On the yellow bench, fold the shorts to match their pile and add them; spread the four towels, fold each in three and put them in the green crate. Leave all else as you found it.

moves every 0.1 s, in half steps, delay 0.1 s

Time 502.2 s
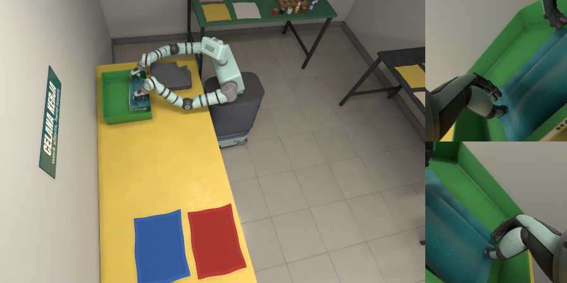C560 R386866580496600499403496478020t513522605i517555606m503555606e452842645 L400866532497600499597503522017t513476605i518447605m503446605e487861527

R504516501t500502499i500498499m500499499 L502516502t502481493i500510496m500506497
R504514501t500498501i500503501m500501501 L504516501t500501500i500498500m500499500
R504510501m500503501 L504512499m500498501
R504506499 L504508499
R502502500
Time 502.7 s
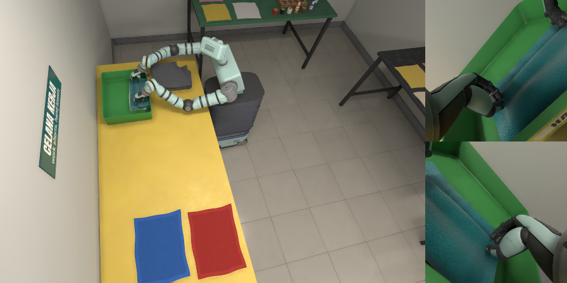C560 R386871580496600499403496478014t513526604i517553605m503553605e453845646 L400871532497600499597503522008t513470603i518450604m503448604e488864526

Li500499501
hold
hold
R502496502 L500496500
R500496500 L496496499500500502500
R496496499 L491498497
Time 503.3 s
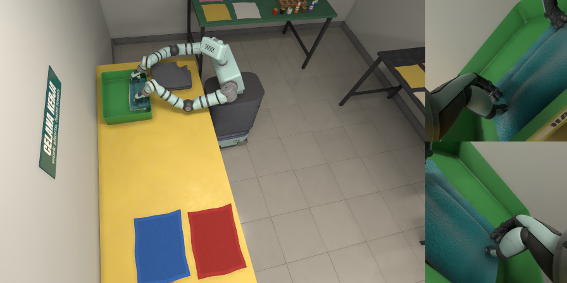C560 R386872580496600499403496478016t513525605i517553605m503553605e453845646 L400872532497600499597503522015t513475604i518447605m503447605e488864526

R494496499 L489498498
R494496499 L489498498498500502500
R494496499500498502500 L489496498
R494498499 L489496498501498504500
R494498499 L491496497
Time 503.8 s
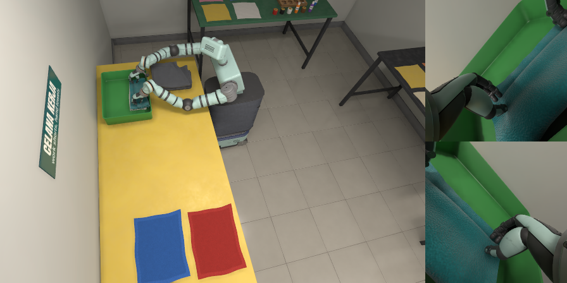C560 R383872579495600499403495477016t513525605i517553605m503553605e453845644 L396872531496600499597504522016t513475604i518447606m503447605e487861526

R494496499 L491496497500500502500
R494494499498500502500 L489498498
R494496499 L489496498498500502500
R494496499500500502500 L489496498
R496496501 L493496497
